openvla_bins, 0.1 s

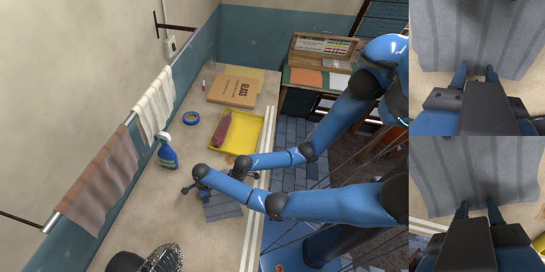R 137 270 1075, -13 68 72, -23 -72 65, 44. L 3 294 1057, 8 65 76, 23 73 -65, 44. Base. Camera 1845, -1 -66 -75

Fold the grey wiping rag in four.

128 129 129 128 128 128 120 128 129 129 128 128 128 119 128 128 128
